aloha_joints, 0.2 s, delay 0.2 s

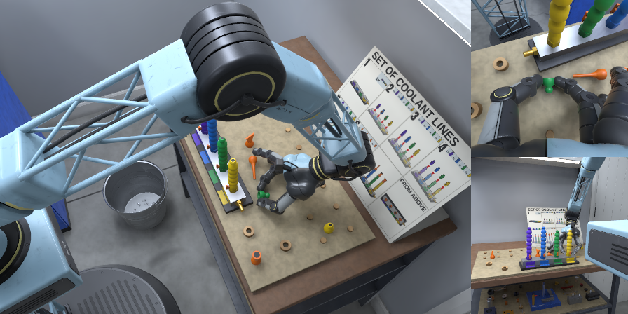R joints 16 61 3 86 13 73 -79, 634 -69 36, -53 41 -74, 56 83 5, 19, tips 0 -24 176, 30 114 165, 0 18 178, -30 114 166. Torso joints 582. Base. Camera 297 -450 957, 30 47 -83, 84 -54 0
[0.286, 1.066, 0.059, 1.503, 0.230, 1.269, -1.378, 0.12, 0.000, -0.024, 0.176, 0.030, 0.114, 0.165, 0.000, 0.018, 0.178, -0.030, 0.114, 0.166, 0.582, 0.000, 0.000, 0.000]

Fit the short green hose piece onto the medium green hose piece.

[0.278, 1.034, 0.046, 1.519, 0.243, 1.283, -1.386, 0.03, 0.000, -0.020, 0.175, 0.030, 0.104, 0.172, 0.000, 0.013, 0.176, -0.030, 0.110, 0.168, 0.581, 0.000, 0.000, 0.000]
